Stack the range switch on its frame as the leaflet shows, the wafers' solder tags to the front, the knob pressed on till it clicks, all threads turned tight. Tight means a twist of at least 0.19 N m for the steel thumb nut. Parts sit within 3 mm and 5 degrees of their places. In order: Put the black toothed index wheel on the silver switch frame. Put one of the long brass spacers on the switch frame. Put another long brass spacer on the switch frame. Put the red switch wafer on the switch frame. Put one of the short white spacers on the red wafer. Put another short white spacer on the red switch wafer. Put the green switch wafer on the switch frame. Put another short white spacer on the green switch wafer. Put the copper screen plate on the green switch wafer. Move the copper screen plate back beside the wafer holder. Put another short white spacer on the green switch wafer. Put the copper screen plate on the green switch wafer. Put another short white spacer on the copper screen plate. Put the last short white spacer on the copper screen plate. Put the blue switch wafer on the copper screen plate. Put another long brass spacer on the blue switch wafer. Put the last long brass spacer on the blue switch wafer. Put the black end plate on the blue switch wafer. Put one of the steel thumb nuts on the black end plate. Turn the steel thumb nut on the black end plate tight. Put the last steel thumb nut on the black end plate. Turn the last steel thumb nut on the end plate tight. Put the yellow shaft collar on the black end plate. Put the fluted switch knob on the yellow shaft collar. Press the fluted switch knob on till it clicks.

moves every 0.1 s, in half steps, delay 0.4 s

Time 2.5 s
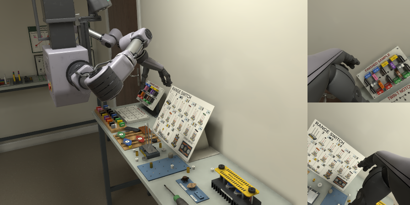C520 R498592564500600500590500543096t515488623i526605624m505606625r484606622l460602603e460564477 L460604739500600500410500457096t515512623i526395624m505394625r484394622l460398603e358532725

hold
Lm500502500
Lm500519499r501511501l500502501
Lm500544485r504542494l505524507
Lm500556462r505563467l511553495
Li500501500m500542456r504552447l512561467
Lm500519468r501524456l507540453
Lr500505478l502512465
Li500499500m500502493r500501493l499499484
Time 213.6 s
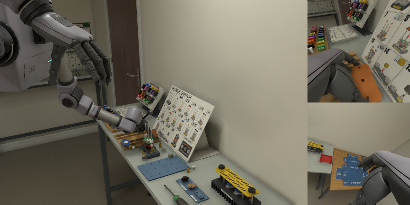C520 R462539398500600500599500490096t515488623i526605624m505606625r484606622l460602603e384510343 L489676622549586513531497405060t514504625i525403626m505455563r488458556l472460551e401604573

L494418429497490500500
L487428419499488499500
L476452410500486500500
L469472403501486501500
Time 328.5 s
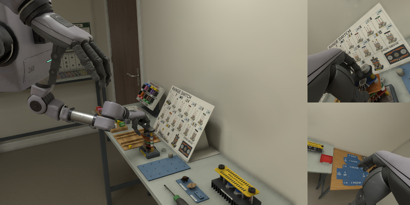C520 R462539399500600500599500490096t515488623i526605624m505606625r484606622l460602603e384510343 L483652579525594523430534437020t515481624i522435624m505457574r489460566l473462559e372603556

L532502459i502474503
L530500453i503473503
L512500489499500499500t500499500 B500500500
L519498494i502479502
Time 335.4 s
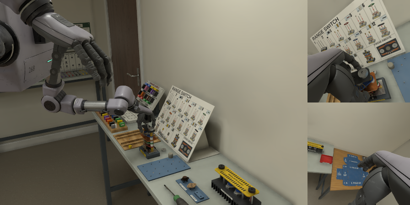C520 R462539399500600500600500490096t515488623i526605624m505606625r484606622l460602603e384510343 L486650579502600502426502433029t515482624i524419626m505457574r489460566l473462559e384605564

L499502493i499516498
L500502489i498517498
L503502486i498518497
L502502484i498519497
Li498521496
hold
Li498522496
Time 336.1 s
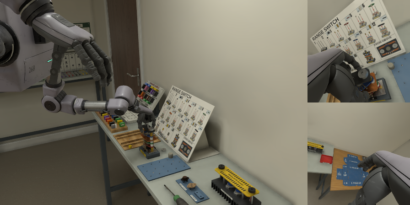C520 R462539399500600500600500490096t515488623i526605624m505606625r484606622l460602603e384510343 L486650579502600502426503433029t515482624i523420626m505457574r489460566l473462559e385605563

Li498523495
Li498524495
Li498525495
Li498526494
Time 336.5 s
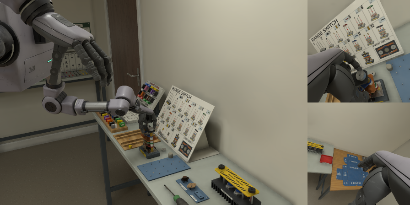C520 R462539399500600500599500490096t515488623i526605624m505606625r484606622l460602603e384510343 L487650577502600502425503433029t515482624i523420626m505457574r489460566l473462559e385606562

L493504490
L495504486i498526494
Li498527493
L489504494
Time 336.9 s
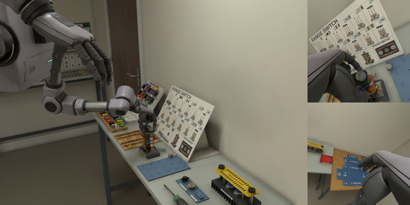C520 R462539399500600500600500490096t515488623i526605624m505606625r484606622l460602603e384510343 L488650577502600502425503433028t515482624i523421626m505457574r489460566l473462559e385606562

hold
Li498521494
Li499516495
Li499507498
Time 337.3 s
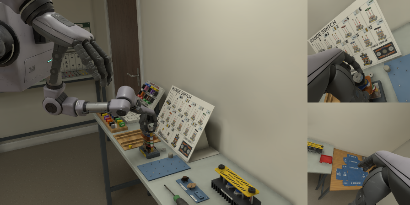C520 R462539399500600500599500490096t515488623i526605624m505606625r484606622l460602603e384510343 L489650575503600501425503434025t515482624i523427625m505457574r489460566l473462559e386607560

Li500496502
L500500500i501490504
L504500496i501485505
L510500488i502481505
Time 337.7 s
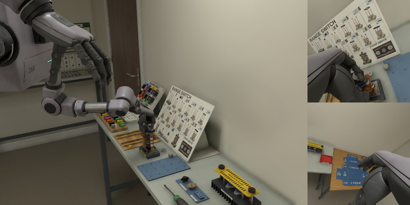C520 R462539399500600500600500490096t515488623i526605624m505606625r484606622l460602603e384510343 L487650575502600501425502434014t515482624i521448619m505457574r489460566l473462559e386607560

L516500482i502478505
L519502485i502476505
L516496491i502484502
L507482493i500497500
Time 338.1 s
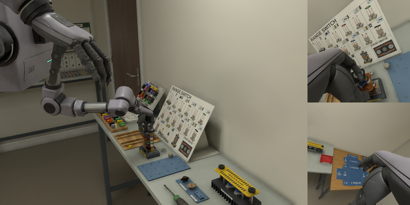C520 R462539399500600500600500490096t515488623i526605624m505606625r484606622l460602603e384510343 L487650575502600501425502434016t515482624i521445621m505457574r489460566l473462559e385607559

L502476511i500504499
L504482543
L494492561
L469500551
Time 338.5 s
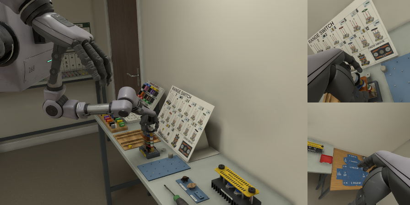C520 R462539399500600500600500490096t515488623i526605624m505606625r484606622l460602603e384510343 L490650572502600501425502434029t515482624i523420626m505457574r489460566l473462559e389608555

L458510531
L474522510
L494524500
L499514496
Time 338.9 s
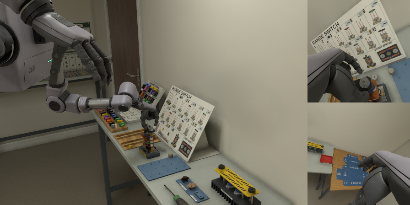C520 R462539399500600500600500490096t515488623i526605624m505606625r484606622l460602603e384510343 L489646580502600501425502434026t515482624i523425625m505457574r489460566l473462559e389606565

hold
hold
L502500490
L501500480
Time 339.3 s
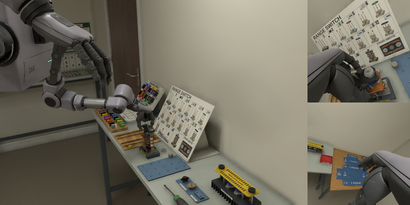C520 R462539399500600500600500490096t515488623i526605624m505606625r484606622l460602603e384510343 L485650583502600501425502434026t515482624i523425625m505457574r489460566l473462559e383602571

L501500477
L501500483
L505500485i500503500
L509500486i500505500
